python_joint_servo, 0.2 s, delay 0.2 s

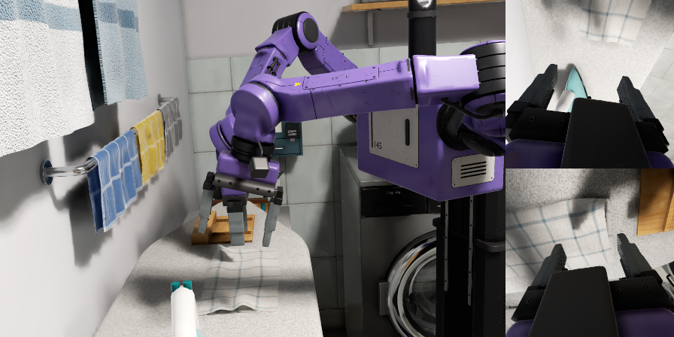R joints 137 -13 28 86 3 -59 75, 506 -4 196, 0 1 -100, -39 -92 -1, 80. L joints 127 48 54 90 -46 -82 -55, 595 263 299, 24 -10 -96, -89 37 -26, 94. Torso joints 734. Base. Camera 852 1120 612, -32 -92 -23, -94 34 -7
right.servo_j([2.386, -0.228, 0.481, 1.504, 0.059, -1.027, 1.316])
right.gripper.move(0.080)
left.servo_j([2.219, 0.833, 0.945, 1.573, -0.797, -1.425, -0.967])
left.gripper.move(0.094)
torso.move(0.734)
base.move(0.000, 0.000, 0.000)

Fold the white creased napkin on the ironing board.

right.servo_j([2.278, -0.221, 0.499, 1.479, -0.068, -0.955, 1.366])
left.servo_j([2.219, 0.833, 0.945, 1.574, -0.797, -1.425, -0.966])
